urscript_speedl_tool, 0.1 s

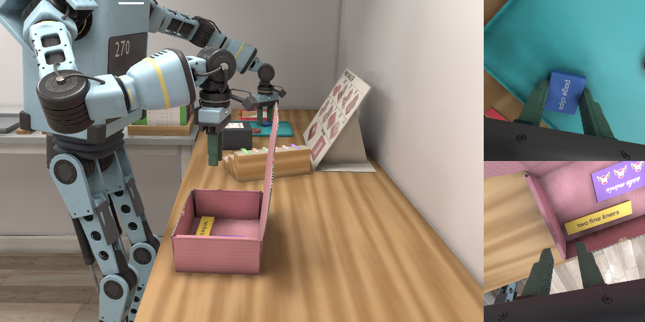R -57 333 1036, -1 100 0, -19 0 -98, 30. L 99 476 1975, -1 100 0, -78 -1 -62, 39. Base. Camera 494, 0 31 95, 100 -1 0

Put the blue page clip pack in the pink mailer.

speedl(in_tool([0.000, 0.000, 0.000, 0.00, 0.00, 0.00]), a=5) # right
rq_move(185) # right
speedl(in_tool([0.000, 0.001, -0.065, 0.00, 0.00, 0.00]), a=5) # left
rq_move(254) # left
set_base([0.000, 0.000, 0.00])
